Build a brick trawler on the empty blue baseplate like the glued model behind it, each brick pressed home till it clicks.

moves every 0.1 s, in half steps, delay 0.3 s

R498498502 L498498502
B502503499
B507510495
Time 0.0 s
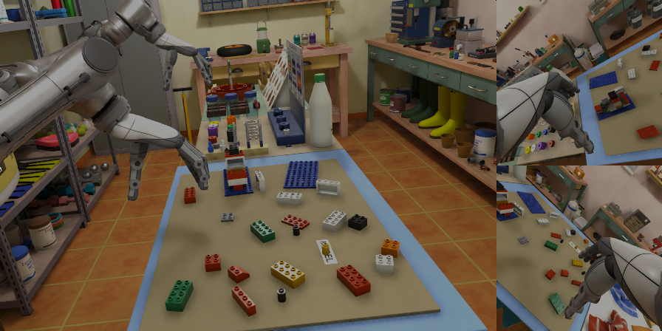C522 R451575417500600500597500526104t509490633i525612635m507613635r489613631e390546334 L446553543500600500403500474104t509510633i525388635m507387635r489387631e369520608

B513520489
B520529485
B526537481
R498498506 B531543478
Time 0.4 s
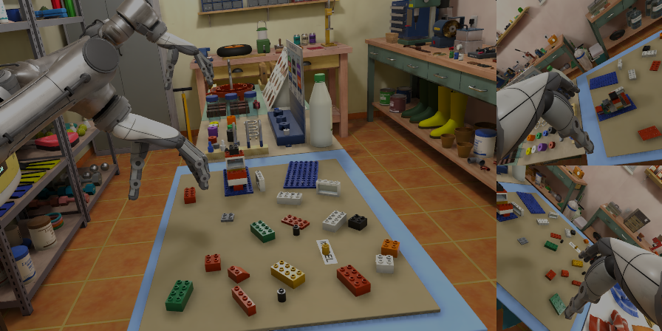C522 R452575418500600500597500525104t509490633i525612635m507613635r489613631e391547336 L448552544500600500403500475104t509510633i525388635m507387635r489387631e370520610

B534548475
L496498498 B536551473
B537552472
B537552473
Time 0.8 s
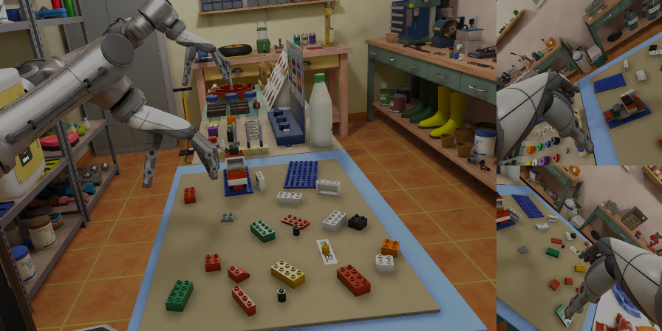C522 R456575430500600500598500519104t509490633i525612635m507613635r489613631e390547350 L460553556500600500402500481104t509510633i525388635m507387635r489387631e385520624

R498498500 B534549475
B531544477
B527538480
B521530484
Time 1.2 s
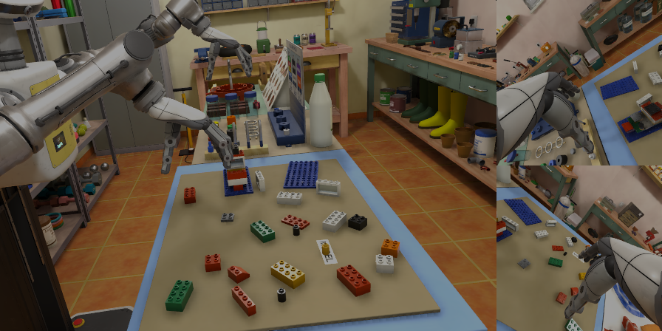C522 R462575444500600500599500511104t509490633i525612635m507613635r489613631e389547369 L477553569500600500401500490104t509510633i525388635m507387635r489387631e408520643

B514521489
B508512494
hold
hold
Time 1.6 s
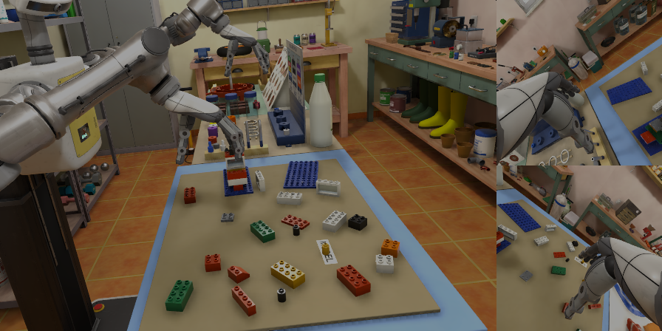C522 R467575453499600500600501505104t509490633i525612635m507613635r489613631e390546384 L490553578500600500400500495104t509510633i525388635m507387635r489387631e426520656

hold
hold
hold
hold
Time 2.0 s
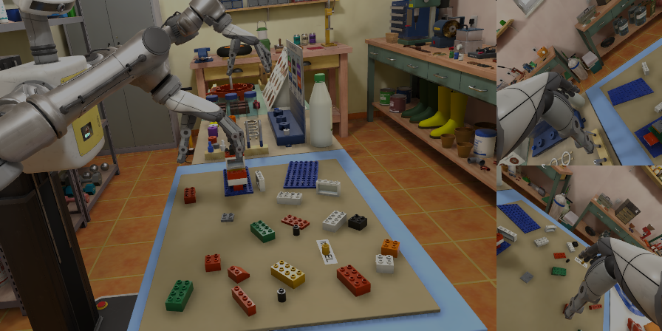C522 R467575454500600500600500504104t509490633i525612635m507613635r489613631e390546386 L490552578500600500400500496104t509510633i525388635m507387635r489387631e429520658

hold
hold
hold
Lr500501500
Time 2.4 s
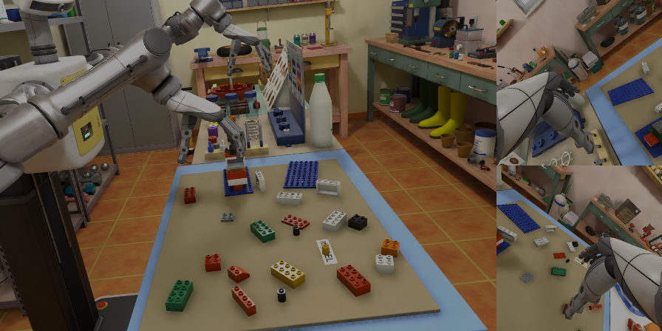C522 R468575454500600500600500504104t509490633i525612635m507613635r489613631e390546386 L491553578500600500400500496104t509510633i525388635m507387635r489387631e429520658

Lr499519501
Lr499551488
Li501500500r500566456
Lr501546447
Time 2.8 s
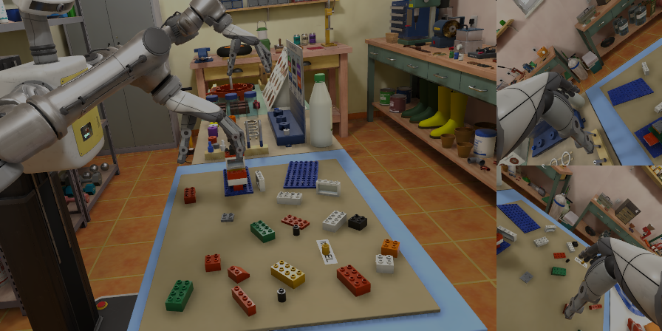C522 R468575454500600500600500504104t509490633i525612635m507613635r489613631e390546386 L491553578500600500400500496104t509510633i525388635m507387635r489388631e429520658

Lr502517459
Lr501502483
Lr501501493
L496500501t500497501i500502501m500501500r500499495
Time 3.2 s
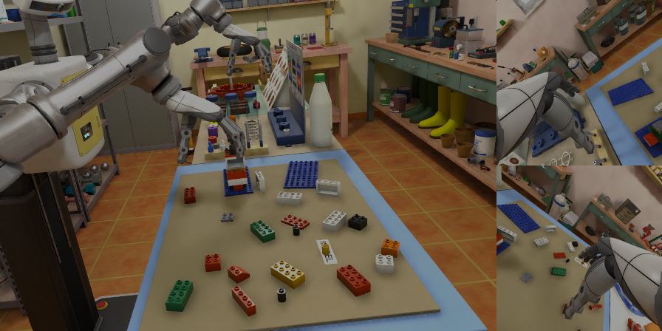C522 R468575454500600500600500504104t509490633i525612635m507613635r489613631e390546386 L491553578500600500400500496104t509510633i526388635m507387635r488457585e429520658

L488510488t501493501i500505501m500505500
L475522472t502490501i500509501m500508500
L462536454500498500500t502490500i500508500m500510500
L449548440500496500500t501491499i500503498m500511500
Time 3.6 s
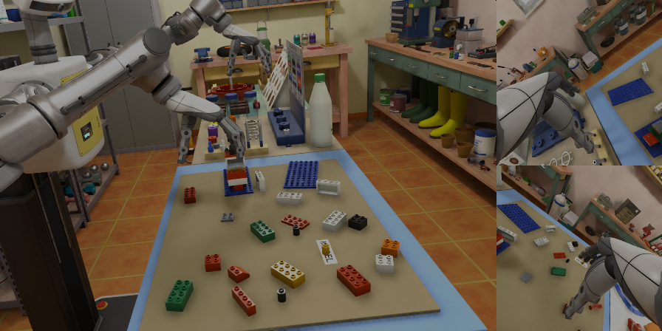C522 R468575454500600500600500504104t509490633i525612635m507613635r489613631e390546386 L490553578500600500400500496104t509509633i526389635m507388635r489457572e429520658

L444554434t501491500m500511500
L444554432500498500500t502491500i500503499m500511500
L444554432t502490500i500507500m500511500
L444554432498498500500t502490500i500510500m500511500
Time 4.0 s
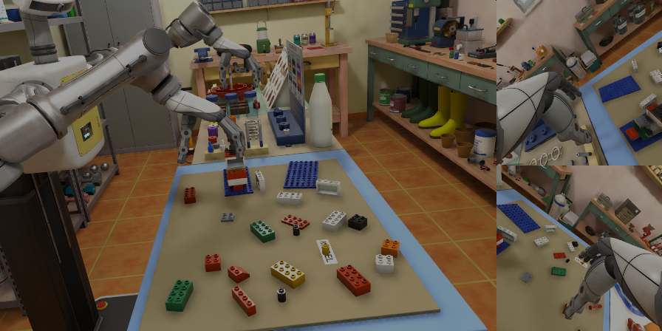C522 R468575454500600500600500504104t509490633i525612635m507613635r489613631e390546386 L481562566500600500400500494079t511495634i525400636m506401635r489456572e434523653

L444554432498496502500t501497500i500510500m500505500e541518428
L444552432t500498500i500510500m500504500e535502421
L444552430500498500500t500498500i500505500e533492417
L442554433500498500500i500505500e530492410
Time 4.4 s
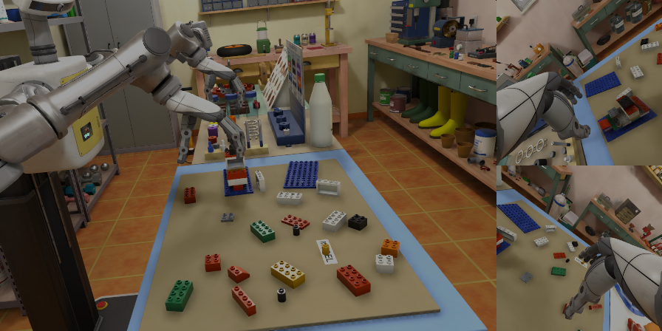C522 R468575454500600500600500504104t509490633i525612635m507613635r489613631e390546386 L470575551500600500400500492056t513484634i525408636m506415635r489456572e443528641

L444554432500498500500t500494499m500504499r500500499e524488403
L444554434500498500500t500501500i500501500m500501500r500501500e520490399
L447558436500498500500t500500501i500501500e515496396
L449564438498498500500t500501501e511518399
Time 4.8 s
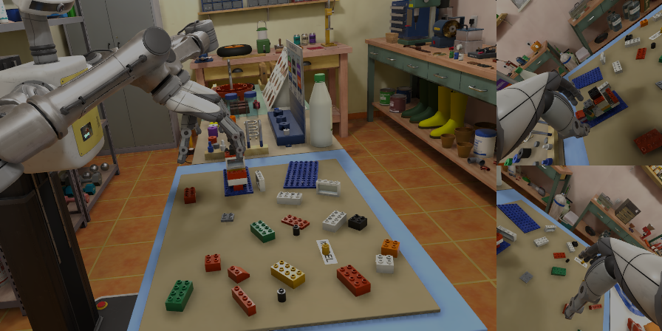C522 R468575454500600500600500504104t509490633i525612635m507613635r489613631e390546386 L457587535500600500400500490049t513482634i525416636m506417635r489456571e451527622

L455572447498498500500
L463574460r500499500
L473564472
L481548483498498500500
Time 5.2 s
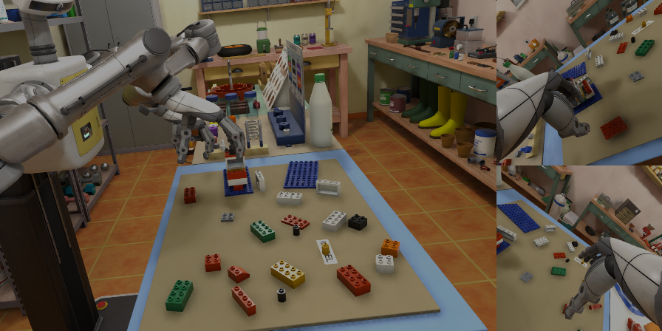C522 R468575453500600500600500504104t509490633i525612635m507613635r489613631e391546386 L446601520501600500401501488047t513481635i525418636m506418635r489457572e455527598

L488526492
L496506499500500500500
hold
L498498502
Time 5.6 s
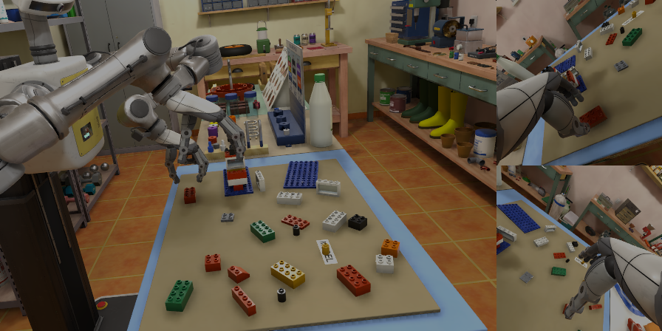C522 R468575454500600500600500504104t509490633i525612635m507613635r489613631e391547386 L441614514500600500401500487047t513481635i525418636m506418635r489456571e456538586

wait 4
L496496503
hold
hold
L498498502
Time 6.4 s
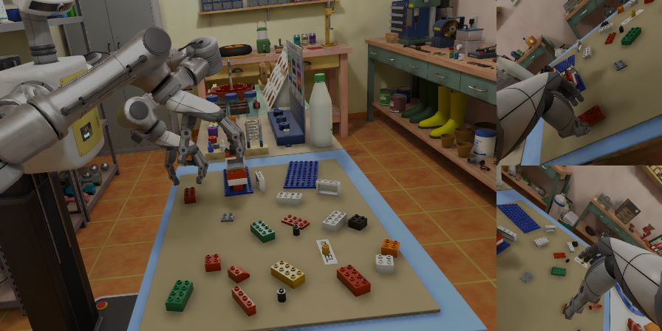C522 R468575454500600500600500504104t509490633i525612635m507613635r489613631e391547386 L441614514500600500401500487047t513481635i525418636m506418635r489456571e456539586

hold
L498500502
L498512502
L500524502
L501530504
L498530502
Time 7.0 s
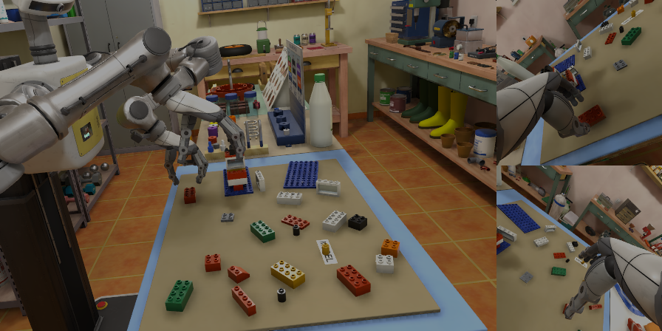C522 R468575454500600500600500504104t509490633i525612635m507613635r489613631e391547386 L441615514500600500401500487047t513481635i525418636m506418635r489456571e456539586

L498528502e501512496
L498522502e501510496
L498512502
hold
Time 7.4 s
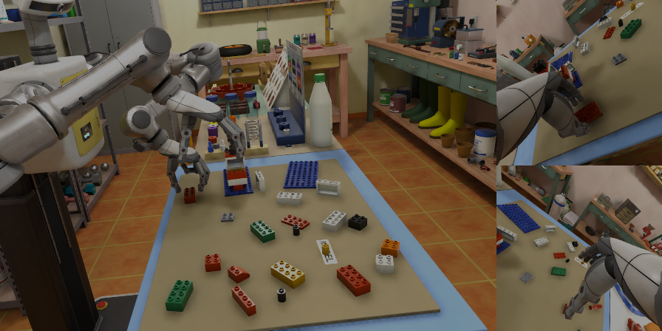C522 R468575454500600500600500504104t509490633i525612635m507613635r489613631e391547386 L441622515500600500401500487047t513481635i525418636m506418635r489456571e456544585

hold
L498500502t500497500i500502500m500501500
Lt501494500i500506500m500505500
Lt501491500i500509500m500508500
Lt502490500i500510500m500510500
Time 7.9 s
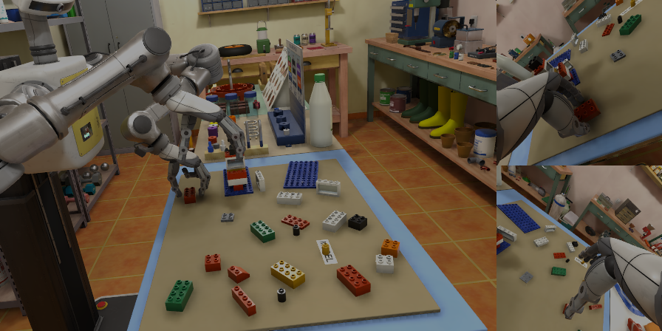C522 R468575454500600500600500504104t509490633i525612635m507613635r489613631e391547386 L442624515500600500401500487047t513481635i525418636m506418635r489456571e456545585

Lt502489500i500506500m500511500
Lt500500499i500502500m500505500
Lt501484495i499509497m500506497r500500498
L498498500t504468487i498517494m500513493r500500497
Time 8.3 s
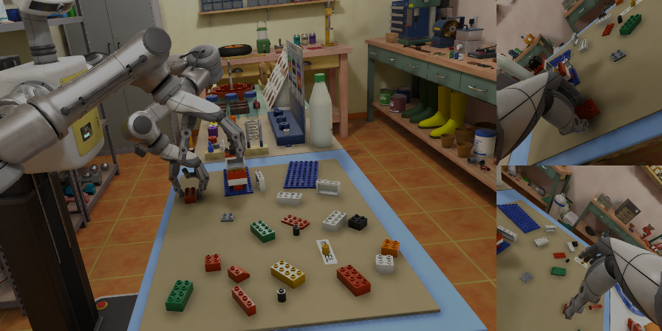C522 R468575454500600500600500504104t509490633i525612635m507613635r489613631e391547386 L442624515500600500401500487030t515473635i525427636m506426635r489456571e456546585

L500478502t506455480i497522492m499519490r500500497
L507456503t505457480r500500497
L521440507500502500500t505457481i497523492m499520491r500500497
L536432508500506500500t505458481r500500497
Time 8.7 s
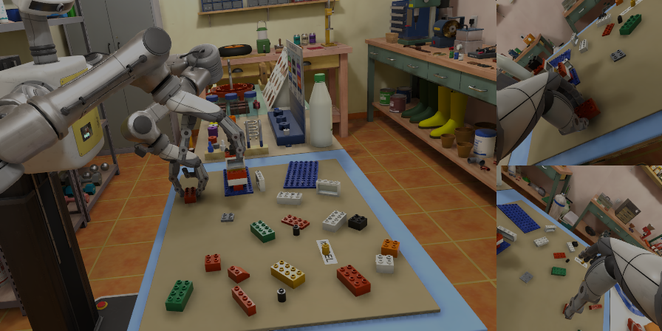C522 R468575454500600500600500504104t509490633i525612635m507613635r489613631e391547386 L442624515500600500401500487026t515471634i526429635m507428635r489456570e456545585

L548428510500506500500t505458480r500500497e497440543
L557426511500506500500t505458480r500499497e493438546
L559426511500506500500t505458481i496522492r500499497
L559426511500506498500t505459482r500499497
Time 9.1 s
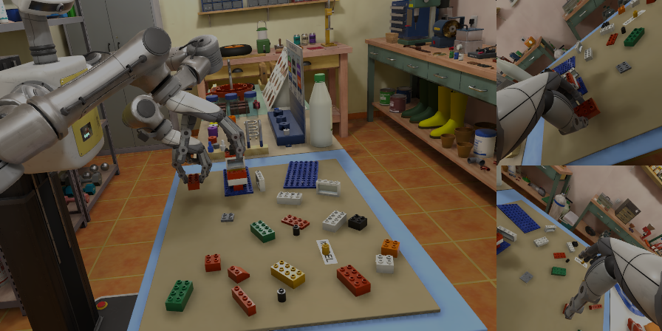C522 R468575454500600500600500504104t509490633i525612635m507613635r489613631e391547386 L445614515500600500401500488025t515470634i526429635m506428635r489456566e456537590

L561430512498508498500t505459482
L565438513498508500500t505460482m499519492r500499498
L576462516500508500500t505460482i498522492e492482538
L585486514500510498500t504460482r500499499
